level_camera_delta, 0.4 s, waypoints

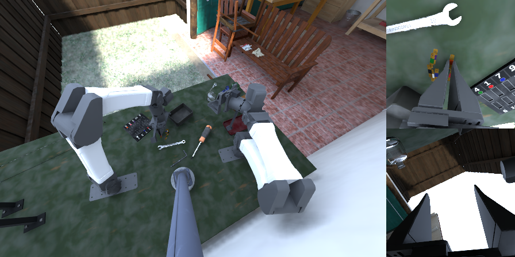R 105 492 428, -71 22 67, -71 -20 -68, 75. L -170 616 314, 0 100 -3, -99 0 15, 6. Camera 1478, 0 87 50, 100 0 0

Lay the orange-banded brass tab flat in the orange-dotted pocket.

R500500500 L500500500500500500495
